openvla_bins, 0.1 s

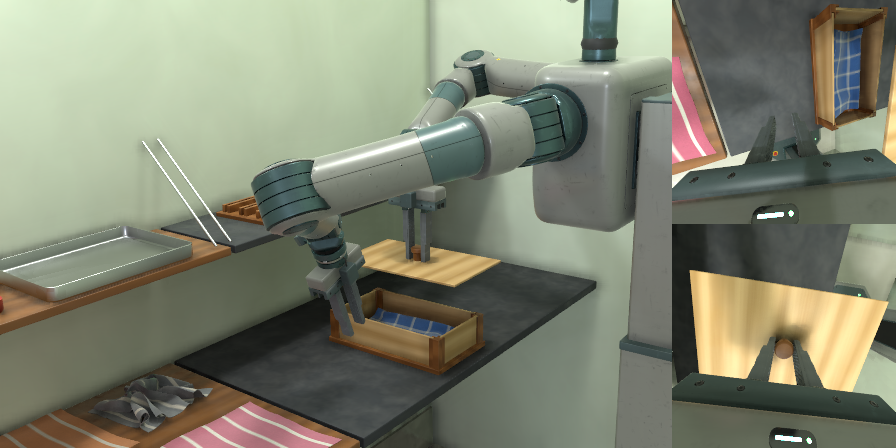R 191 72 1873, 4 96 27, 76 14 -63, 31. L 36 209 1686, 26 83 50, 59 -54 60, 30. Base. Camera 816, -4 -96 -27

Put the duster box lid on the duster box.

124 140 135 128 128 128 3 128 128 128 128 128 128 60 128 128 128
